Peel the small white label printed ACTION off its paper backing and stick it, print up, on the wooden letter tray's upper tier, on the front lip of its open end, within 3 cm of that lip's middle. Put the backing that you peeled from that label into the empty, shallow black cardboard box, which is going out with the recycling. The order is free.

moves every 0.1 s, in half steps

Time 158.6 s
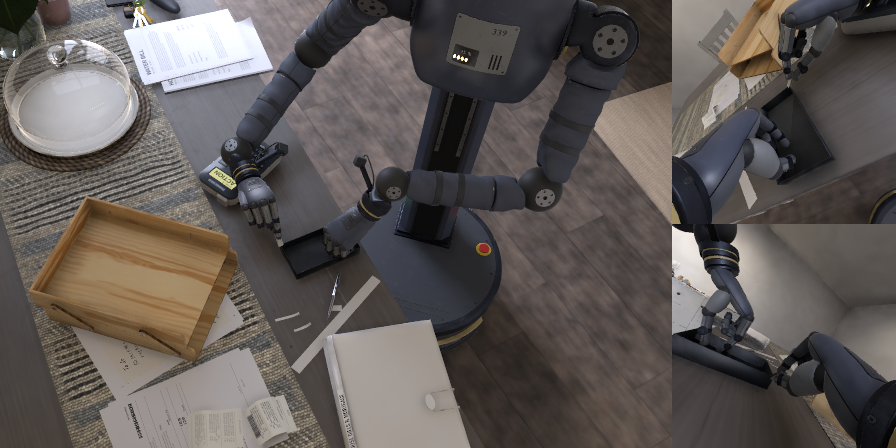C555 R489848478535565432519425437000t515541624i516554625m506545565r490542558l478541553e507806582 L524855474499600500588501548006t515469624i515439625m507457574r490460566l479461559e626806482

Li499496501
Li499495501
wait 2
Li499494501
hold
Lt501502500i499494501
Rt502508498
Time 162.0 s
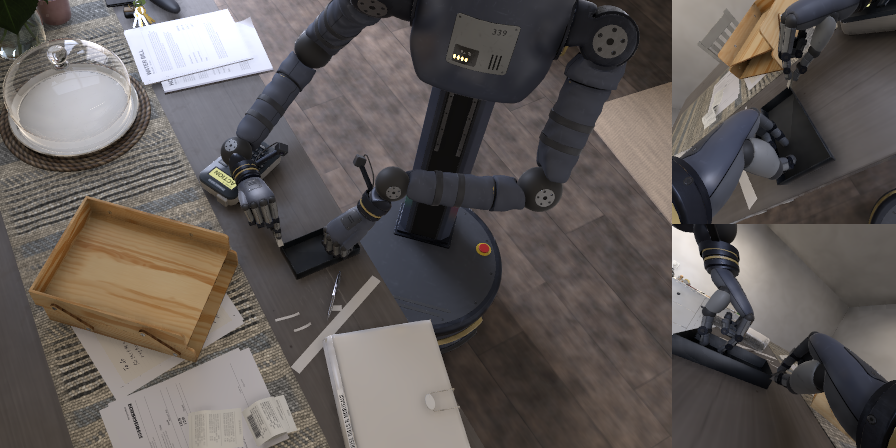C555 R489849478535565432519425437000t515541625i516555625m506545565r490542558l478541553e507806582 L524855474499600500588501548007t515469624i515437625m507457574r490460566l479461559e626806482

hold
hold
hold
hold
Li499497501
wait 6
Lt500501501
hold
Li500498500
hold
hold
hold
Lt500502500
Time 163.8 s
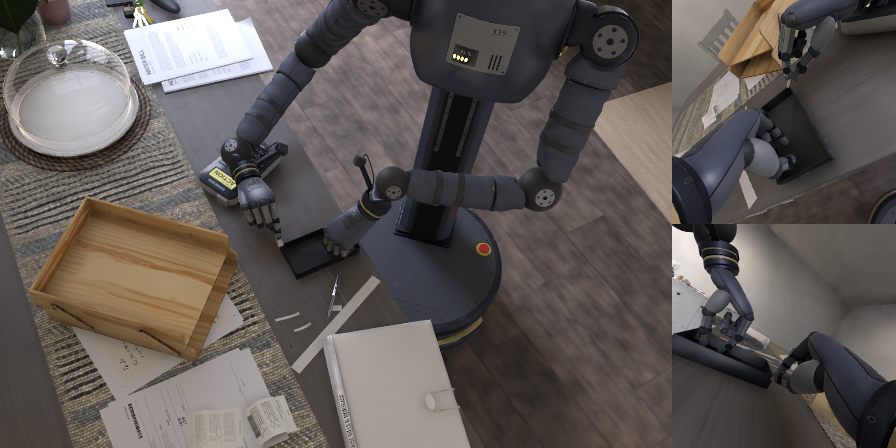C555 R489849478535565432519425437000t515541625i516555625m506545565r490542558l478541553e507806582 L524855474499600500588501548008t515469624i515436625m507457574r490460566l479461559e627806482

hold
Rt502508497 Li500500501
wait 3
Rt502507498
Li500499500
hold
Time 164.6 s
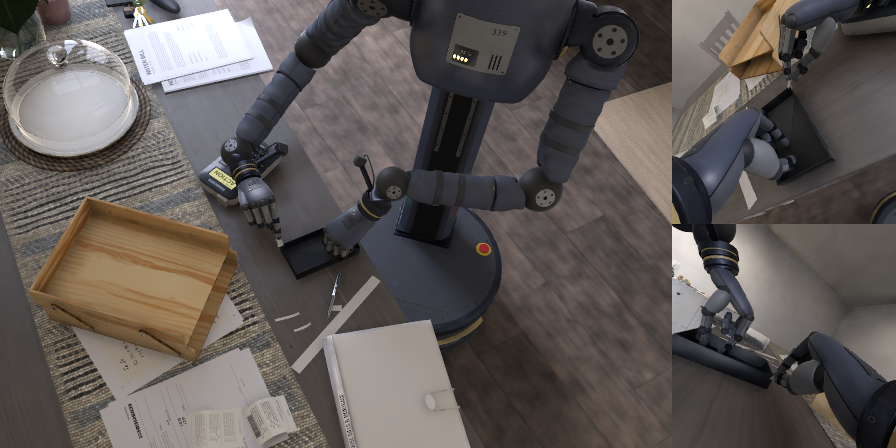C555 R489848478535565432519425437000t515541625i516555625m506545565r490542558l478541553e507806582 L524855474499600500588501548008t515470624i515438626m507457574r490460566l479461559e627806482

hold
hold
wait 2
R502500495509500504500
R503496493518500508500 Lt500500501
R503496493521500511500
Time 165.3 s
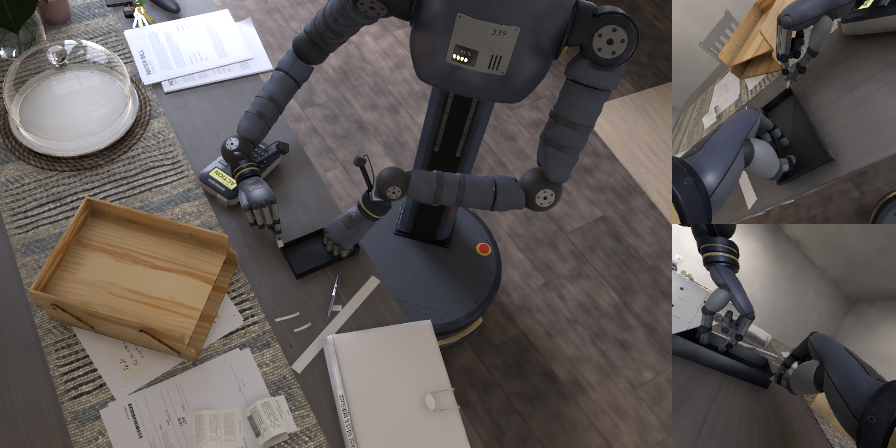C555 R489848477533570437521429432000t515541625i516555625m506545565r490542558l478541553e505804584 L524855474499600500588501548008t515469624i515437626m507457574r490460566l479461559e627806482

R504496491521500511500
R504496491521500511500 Lt500501500
R501498492520500509500e468478508 L503516497
R501498492516500507500e470478504
R501498492516500507500e464474502
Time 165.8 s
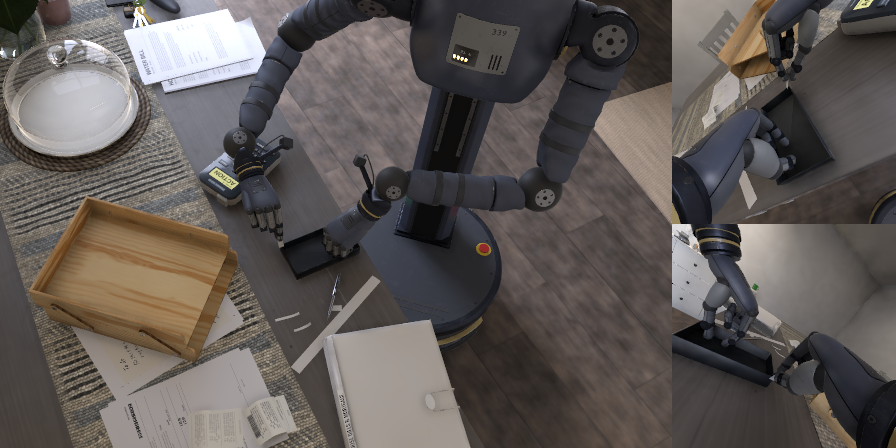C555 R490847476526583451527445421000t515541625i516555625m506545565r490542558l478541553e496797587 L524855474499600500588501548007t515469625i515437626m507457574r490460566l479461559e627806482

R503500493516500509500 Li500500499
R503500493514500508500
R501500492515500506500
R501498492513500506500
R501498494510500507500 Li500500501
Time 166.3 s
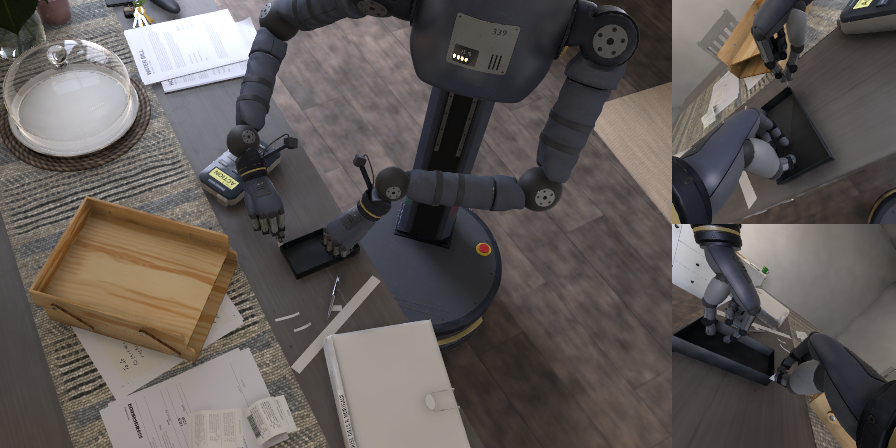C555 R490847475520591462530458415000t516542624i516554625m506545565r490542558l478541553e485790586 L524855474500600500588500548007t515469624i515437625m507457574r490460566l479461559e626805482

R501500494510500507500t501506498
R502502495509500504500
R502502495509500504500
hold
R499504497
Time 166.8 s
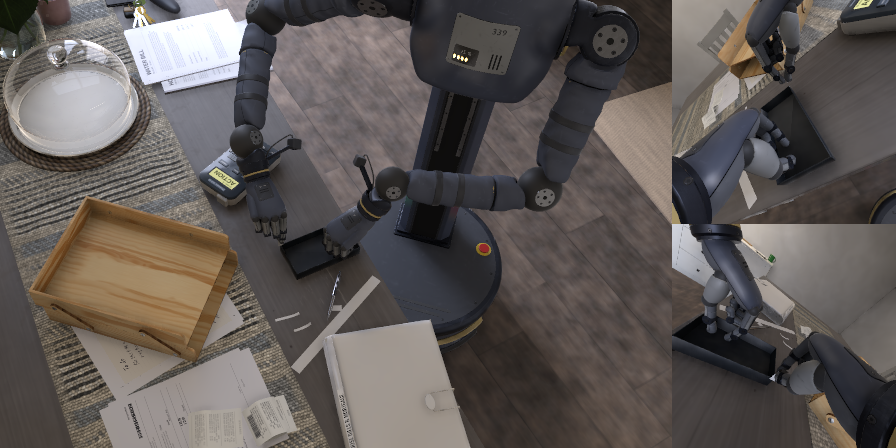C555 R491847474515594470532466412000t515542624i516554625m506545565r490542558l478541553e479784584 L524855474499600500588501548007t515469624i516438625m507457574r490460566l479461559e626805482

Li500498500
Li499498500
hold
hold
R498506499
R498508499
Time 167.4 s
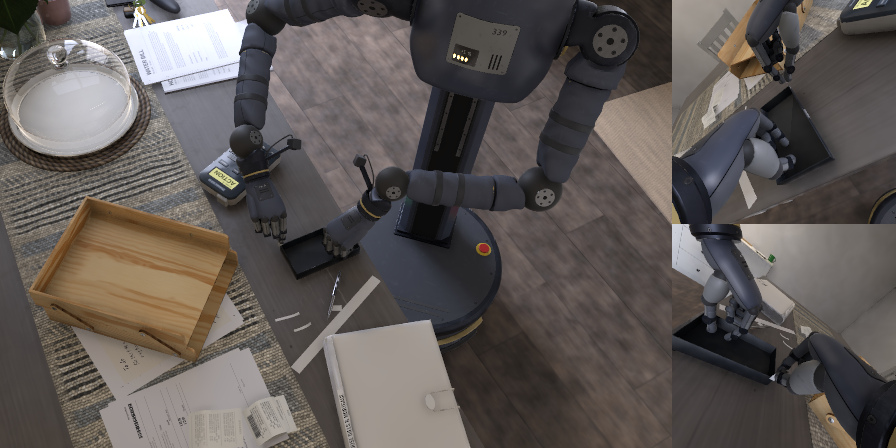C555 R491847474515594469532466412000t515543624i516554625m506545565r490542558l478541553e479784584 L524855474499600500588500548006t515469624i515438625m507457574r490460566l479461559e626805482

R498508499
R500510500
Lt500502500i500498501
R498510499 Li499498501
hold
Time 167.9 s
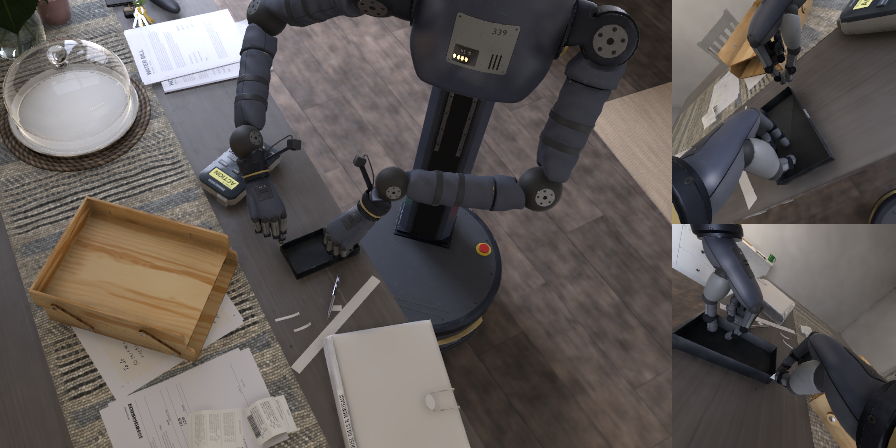C555 R490847475515594469532466412000t515543624i516554625m506545565r490542558l478541553e479785584 L524855474499600500588501548007t515469624i515438625m507457574r490460566l479461559e626805482

hold
hold
R499506502493500495500 Lt500501501
R496508505484500491500 Li499496501
R495510507481500489500
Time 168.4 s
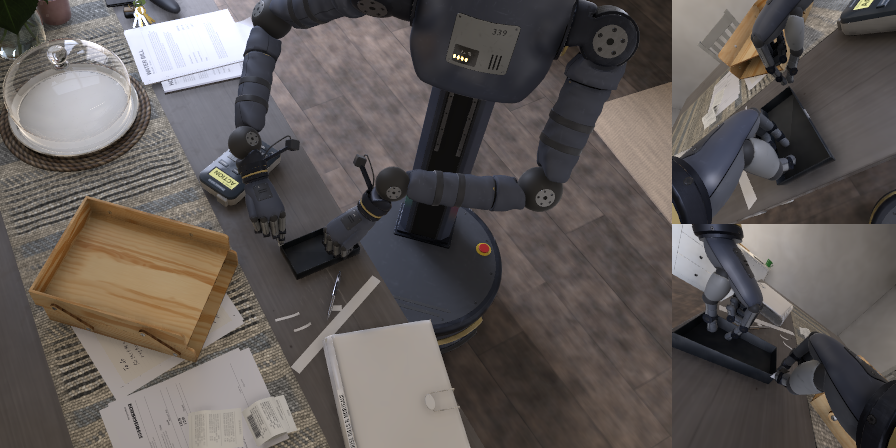C555 R490848475518592466531462413000t515543624i516554625m506545565r490542558l478541553e484789585 L524855474499600500588501548007t515469624i515438625m507457574r490460566l479461559e627805482

R495510507479500489500
R495510507477500488500
R496512505477500488500 Li499496501
R496512505478500490500
R497512503482500492500
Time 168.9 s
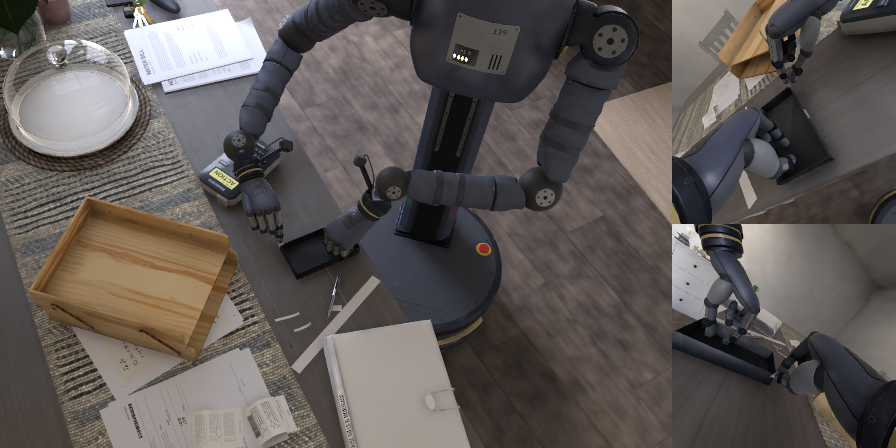C555 R490849476527580447526441424000t515543624i516554625m506545565r490542558l478541553e498799586 L524855474499600500588501548006t515469625i515438626m507457574r490460566l479461559e627805482

R497512503484500491500
R497510501484500491500
R497510501488502493500
R498510499491502496500t500505498
R499508497495500498500 Li499495500
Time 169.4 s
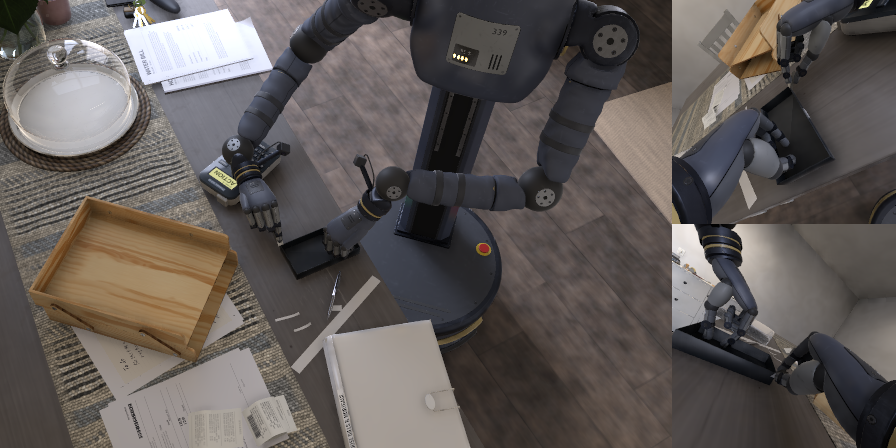C555 R489850477532572438522431431000t515542624i516555626m506545565r490542558l478541553e504804583 L524855474499600500588501548006t515469625i515438626m507457574r490460566l479461559e627805482

Rt500506498i501493498 Lt500502500
hold
hold
hold
R500508496t501507498 Lt500503501i499497501
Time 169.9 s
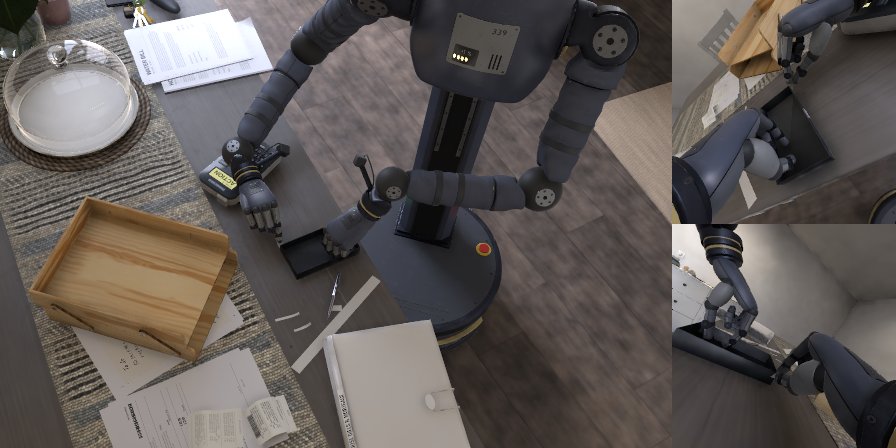C555 R489851477532571437521430432000t515542624i516554625m506545565r490542558l478541553e505804583 L524855474499600500588501548007t515469624i515437625m507457574r490460566l479461559e627805482

R500504496
hold
R500504496
hold
hold
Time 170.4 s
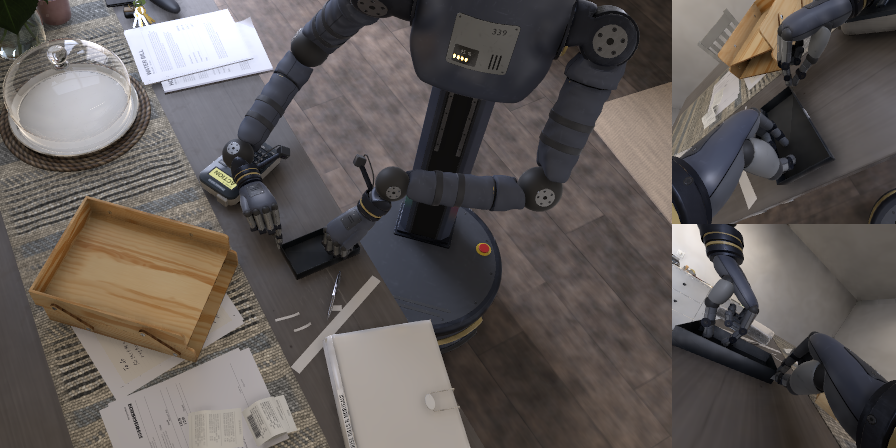C555 R490852476532571437521430432000t515543624i516554625m506545565r490542558l478541553e505805582 L524855474499600500588501548007t515469624i515437625m507457574r490460566l479461559e627805482

Li499497502
hold
hold
R498498504 Li499495501
R495494507
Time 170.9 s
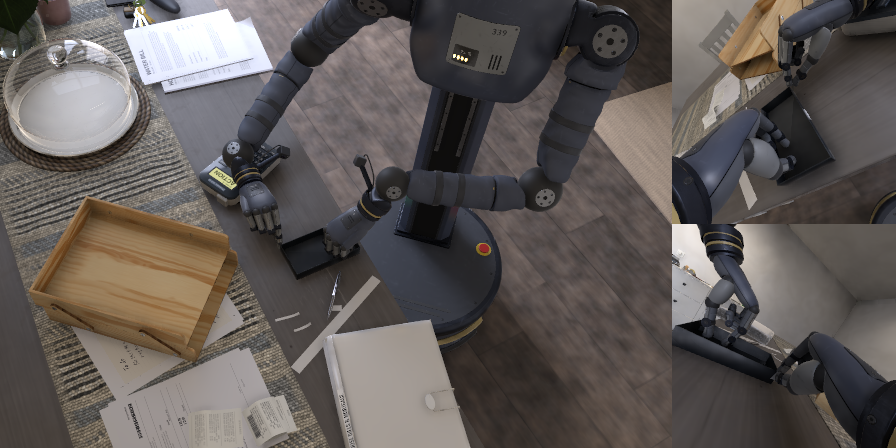C555 R489851477532571437521430432000t515543624i516554625m506545565r490542558l478541553e505805582 L524855474499600500588501548007t515470625i515439626m507457574r490460566l479461559e627806482

R493488510 Lt500501500
R493484510 Li499494500
R495478507
R497476503
R499484502 Lt500501501
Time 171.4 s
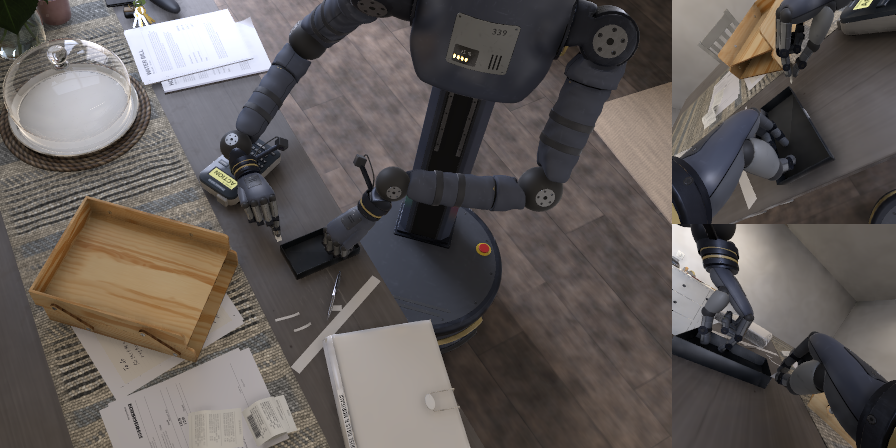C555 R488846479532571437521430432000t515543624i516554625m506545565r490542558l478541553e503802586 L524855474499600500588501548007t515469624i515437625m507457574r490460566l479461559e627805482

hold
R498500499
hold
R499500497501500498500 L503512497
R501498498503502493500 L506498496505496504500i499497501
R505494498506502485500 L509480495510494511500
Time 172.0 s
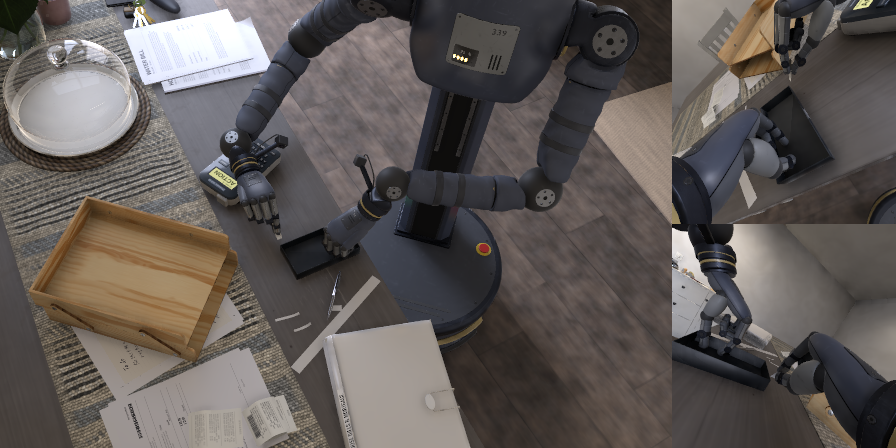C555 R488845479534570437519430431000t515543624i516554625m506545565r490542558l478541553e503802587 L525855474499600502587500548009t515469625i515435626m507457574r490460566l479461559e627806482

R509488500510504478500 L510462493516492518500i500500501
R511482500510506472500 L510454493521490522500t500500499i500503499
R513482501512506468500e499494508 L510462493522488525500t500499499
R511484500512506468500 L506472492522488525500i500503499
R512484499512506468500 L504480491523488523500i500501500
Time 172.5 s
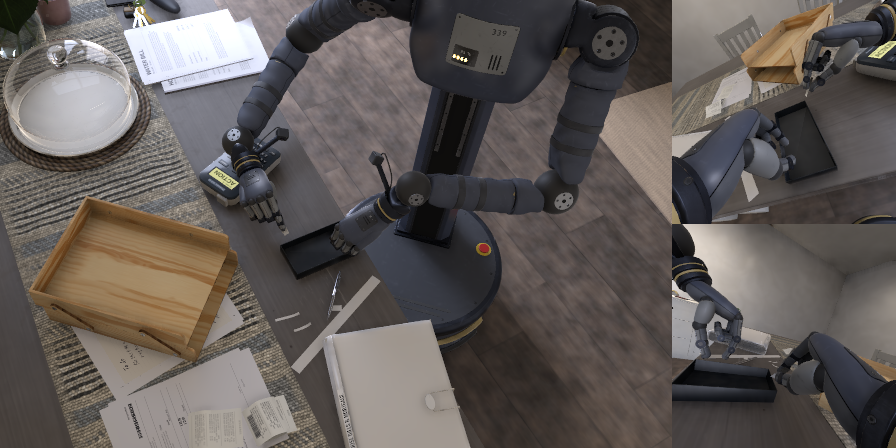C555 R491841479547567442501434425000t515543624i516554625m506545565r490542558l478541553e501800589 L526845473480597516582507556008t515469624i515436625m507457574r490460566l479461559e637808483

R513484499514506469500 L503482493525488524500
R513484501514508469500 L503484493524488526500
R513484501512508468500 L505486493522488525500e530508511
R513486499512506468500 L502488495522488525500e526506511
R514488497511506470500 L502490495523488523500e524506515
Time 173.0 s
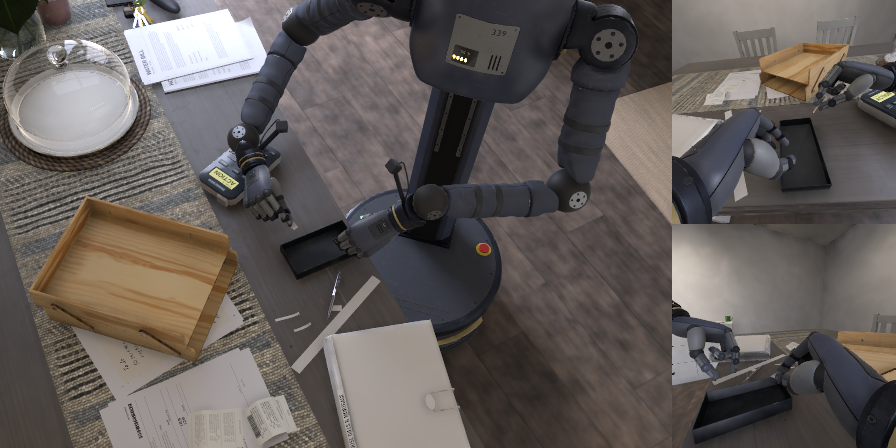C555 R496836479563556446476448418000t515543624i516554625m506545565r490542558l478541553e499797591 L526840471455583534573512568007t515469624i515437626m507457574r490460566l479461559e644810486

R514490497511506470500 L501490492523488523500e521508516
R517490496512506468500 L503490493522488525500e521508516
R517490496512506468500 L502490495522486525500e520506515
R517492496514506469500 L502490496522488525500e516504514
R519496495514506469500 L501490494524488526500
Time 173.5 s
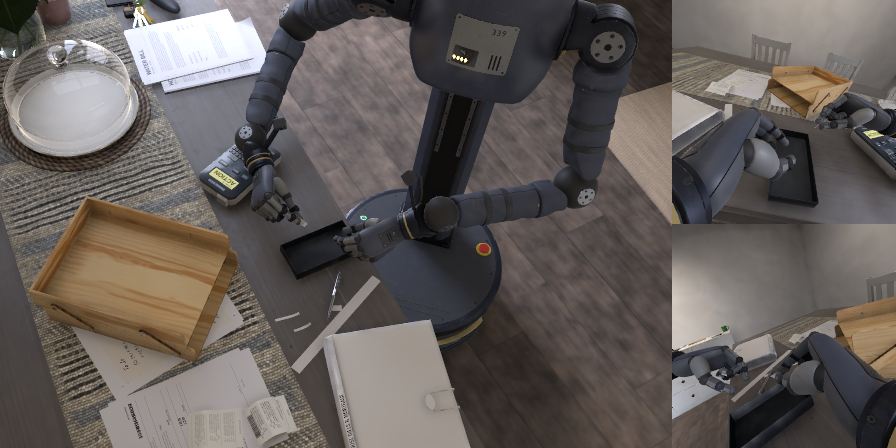C555 R500833478574542448459468415000t515543624i516554625m506545565r490542558l478541553e497795593 L525836470434562542561512578007t515469624i515437626m507457574r490460566l479461559e650811490

R519496495511508470500 L499490493524488526500
R519496495511508470500 L499494497523488523500
R522496494512506468500 L498494499523488523500
R522498494512506468500 L494494499522488525500
R520498494514506469500 L491496500522488525500
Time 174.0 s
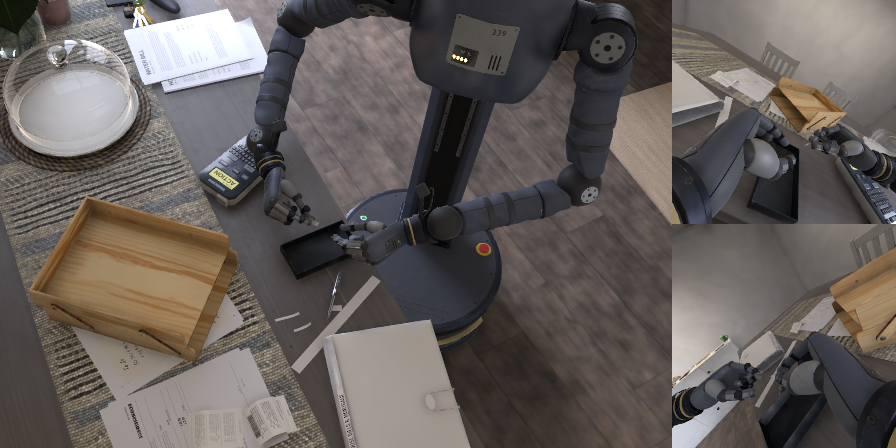C555 R506832477581525447447491416000t515543624i516554625m506545565r490542558l478541553e496793594 L524833469418535545550507586007t515469624i515437626m507457574r490460566l479461559e652812491

R521498496514506469500 L485500504523488523500
R521496496511506470500 L478504510523488523500
R517498496509506475500 L477504512518490519500
R512500497507504484500e504502502 L483504508511494514500
hold
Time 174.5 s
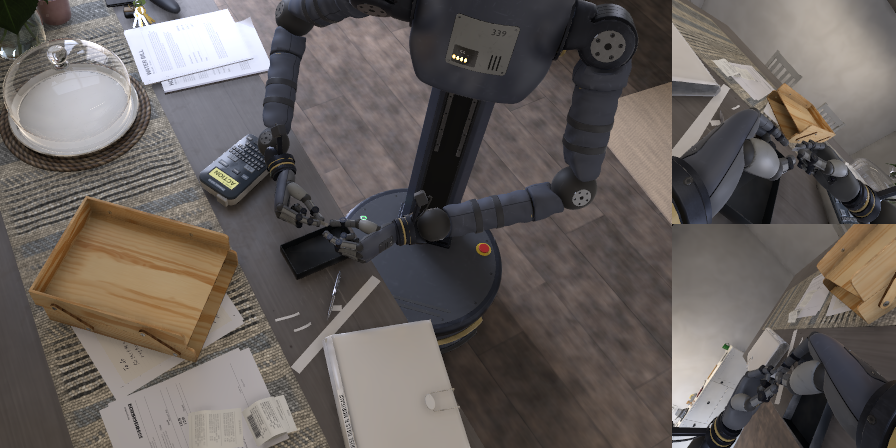C555 R511831476582510444443513419000t515543624i516554625m506545565r490542558l478541553e495793594 L519833471409512541541500591007t515469624i515437626m507457574r490460566l479461559e648811488

R502500501501500498500
hold
hold
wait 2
R501498498
R502498501
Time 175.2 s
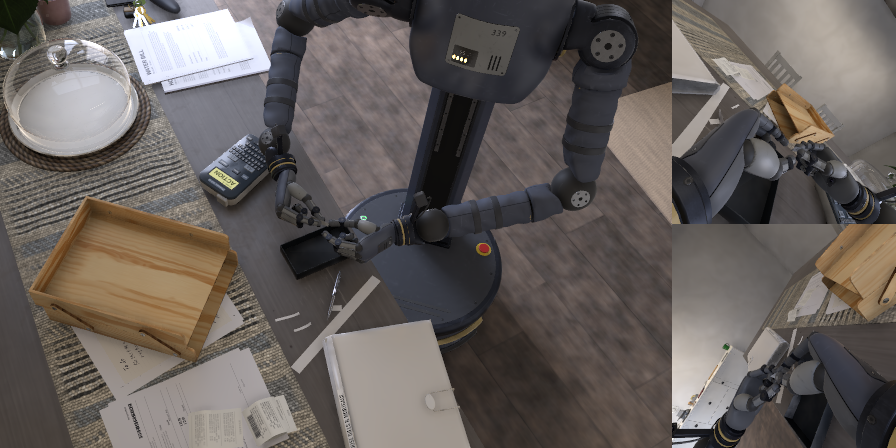C555 R511830476582510444443513419000t515543624i516554625m506545565r490542558l478541553e496793594 L519833471409511541541500591007t515469624i515437626m507457574r490460566l479461559e648810487

R502498501
hold
hold
hold
L497492501
L497486503
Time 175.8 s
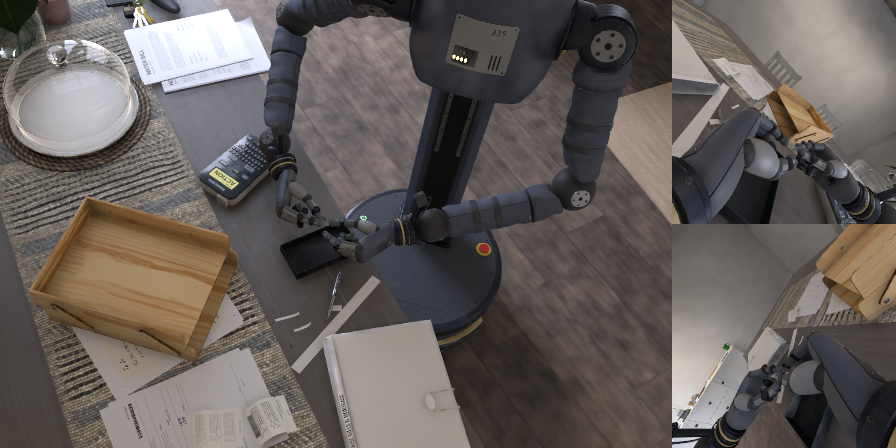C555 R511830476582510444443513419000t515543624i516554625m506545565r490542558l478541553e496793594 L519832471409511541541500591007t515469624i515437626m507457574r490460566l479461559e648811488

L496486505
L497492503
hold
hold
L500498500
hold
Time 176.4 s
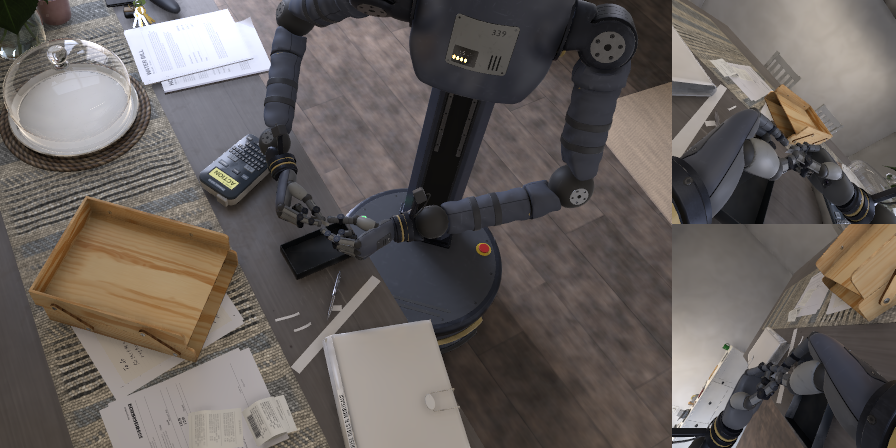C555 R511830476582510444443513419000t515543624i516554625m506545565r490542558l478541553e496793594 L518830472409511541541500591007t515469624i515437626m507457574r490460566l479461559e647812490

Lt500497500i501505500
Lt500496500i501506500
Lt500496500i501506500
L500500500t500496500i500506500
Lt500496500i500506500
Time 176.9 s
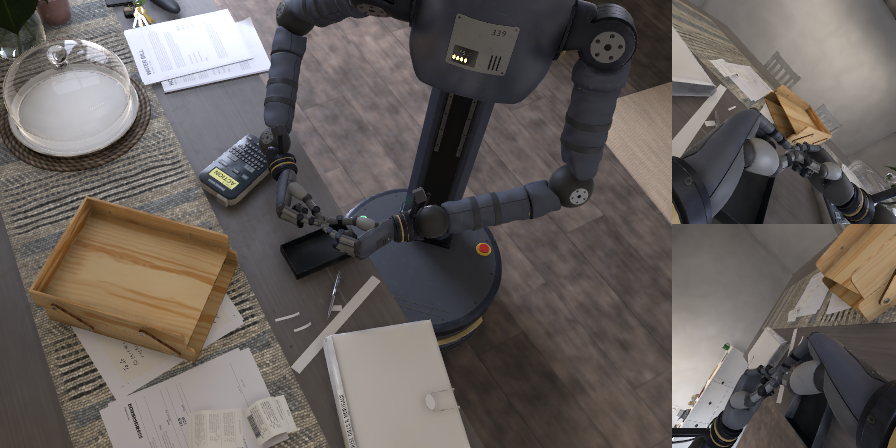C555 R511830476582510444443513419000t515543624i516554625m506545565r490542558l478541553e496793594 L518830472409511541541500591000t515464624i516444626m507457574r490460566l479461559e647812490

Lt500496500i501506499
Lt500496500
Lt500496500i500501500
Lt500498499i500504499
Lt500495498i501508497m500500497r500500497l500500498
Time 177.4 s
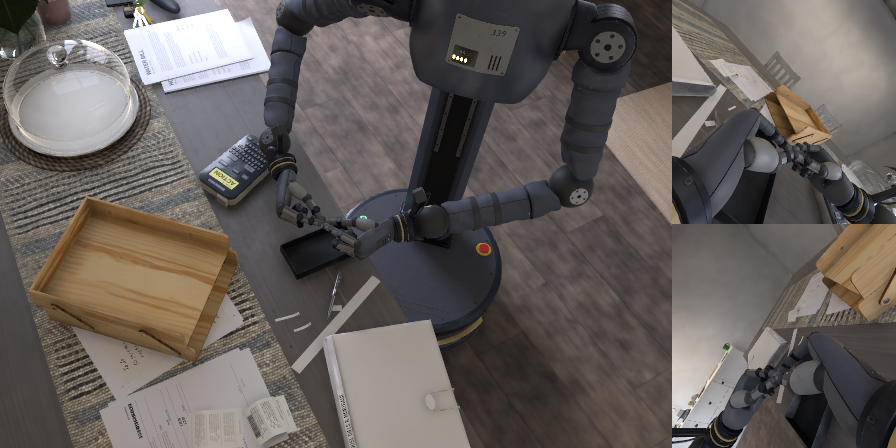C555 R511830476582510444443513419000t515543624i516554625m506545565r490542558l478541553e496793594 L518830472409511541541500591000t515461624i517448626m507457574r490460566l479461559e647812490

hold
Lt500493498i501508497m500500497r500500497l501500497
Lm500500497r500500497
Lt501494498m500500497l501499498
Lm500500497r500500497l500499498
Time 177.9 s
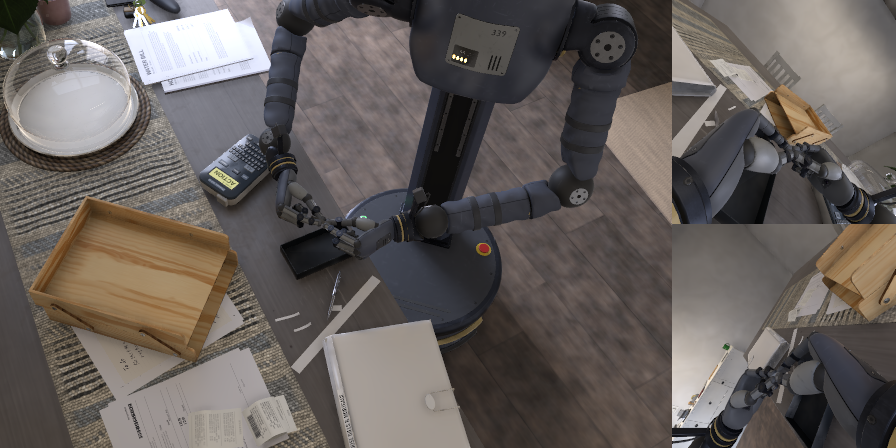C555 R511830476582510444443513419000t515543624i516554625m506545565r490542558l478541553e496793594 L518830472409511541541500591000t515460624i517449625m507457569r490460561l479460555e647812490

hold
Lm500499498r499499498l500499498
Rt501508497i501492497
Rt502509497i502491497m500500499r500500499l501500499
Rm500500498
Rr500501498
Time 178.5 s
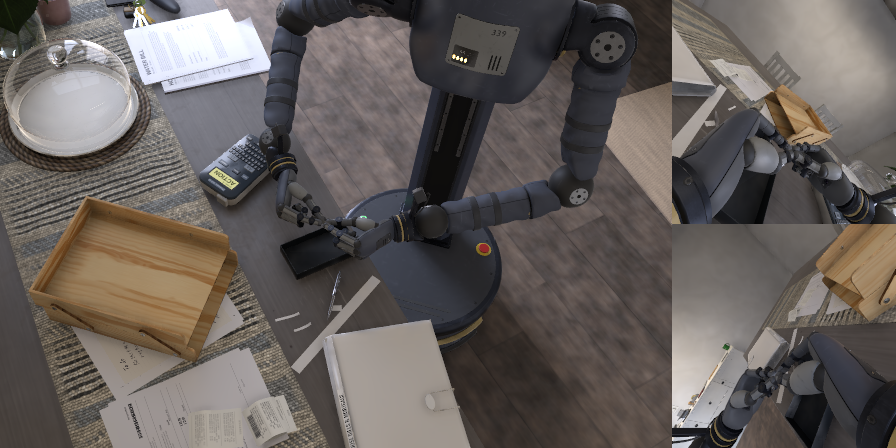C555 R511830476582510444443513419000t515543624i517553625m506545564r490542557l479541552e496793594 L518830472409511541541500591000t515460624i517449625m507456566r490459559l479459553e647812490

hold
hold
Lt501490497i502511496m500500499r500499499
Lt501487496i502514495m500500498l500499499
L505500498t501487495m500500498r500499498
L511502496i503514494m500499498r500499498l500499498
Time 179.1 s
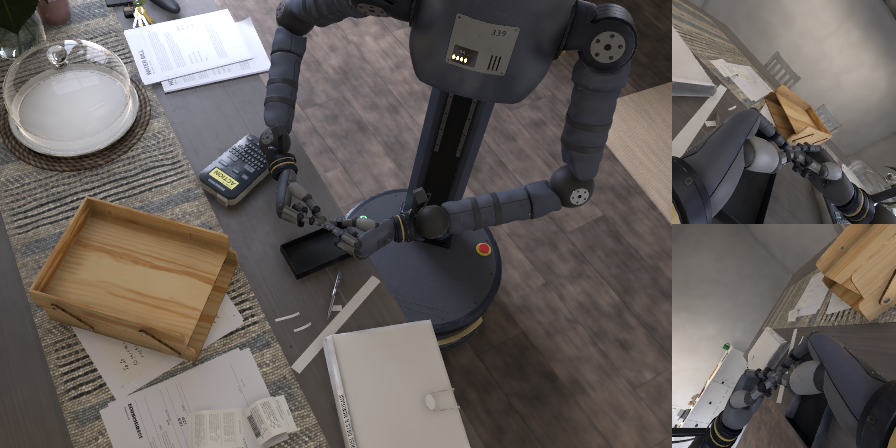C555 R511830476582510444443513419000t515543624i517553625m506545564r490543556l479541551e496793594 L518830472409511541541500591000t515460624i517450625m507456564r490458557l478458552e648812490

L516502494
L522502490
L527502488
Rt504510497m500500499l500501499 L530504487t504488496i497513494m500500499
L532504486
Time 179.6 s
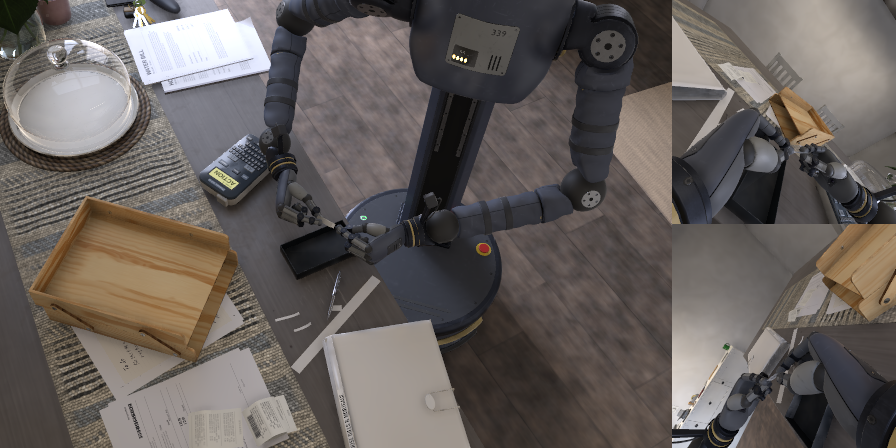C555 R511830476582510444443513419000t513543624i518553625m506545563r490543556l479542551e496793594 L524831469409511541541500591000t512454622i520455623m507455563r490457556l478458551e653810487

L530502487t504494498i499507497
L526502490i501508497
Rt506509497 L521502492t507493498
L511500496t507498501i500501500m500500501
L503500497m500501503r500500502l501501502
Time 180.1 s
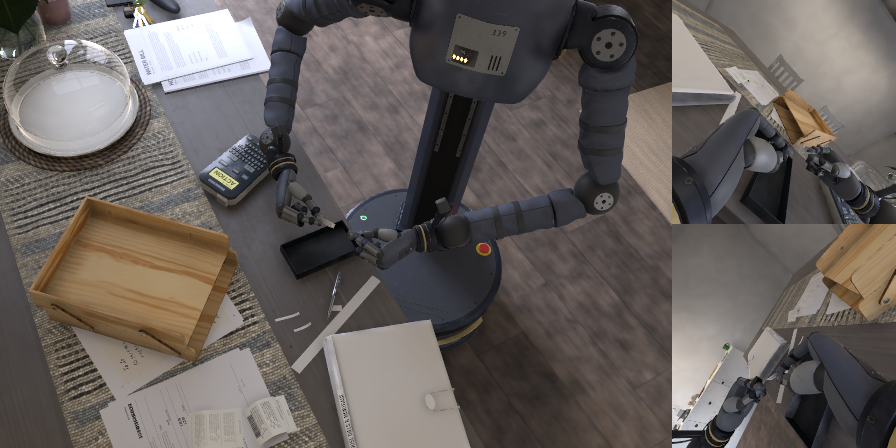C555 R511830476582510444443513419000t513543624i517553625m506545563r490543556l478542551e496793594 L530832467409511541541500591000t508455622i518456623m507455563r490457556l478458551e658807483

Lt508498501i500499501m500501504r500501503l501502503
Lt507503502i499494502m500501505r500502505l501502504
Li500494502m500501506r500502505l500501504
Rt506508497i500494497 Lt507499500i501500500
Lm500500501r500500501l500500501
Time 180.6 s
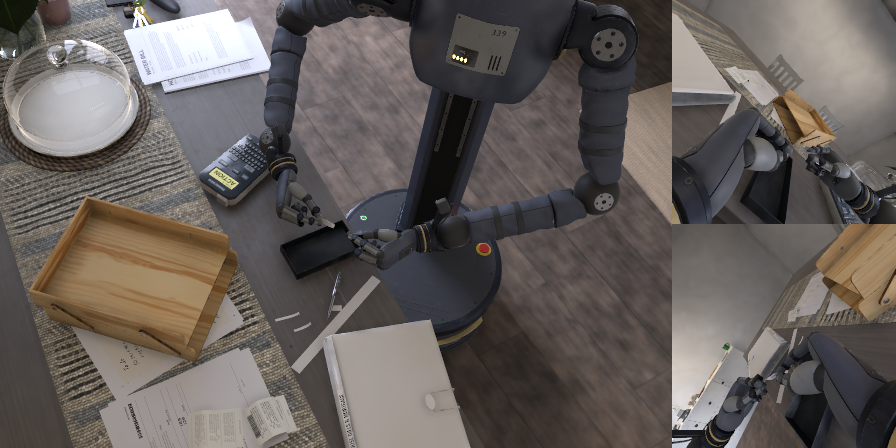C555 R511830476582510444443513419000t514543624i517553625m506545563r490543556l478542551e496793594 L530832466409511541541500591000t508455623i519453624m507457571r490460563l478460556e658807482

Rt506507498i500494498l500500501 Lt506499500i501500500m500500498r500499499l500500499
Ri500495498m500500501r500500501l500499501 Lt505500500r500499498
Rt505506498
Ri501495498 Lt505501500i500499500
Rm500500501l501500501
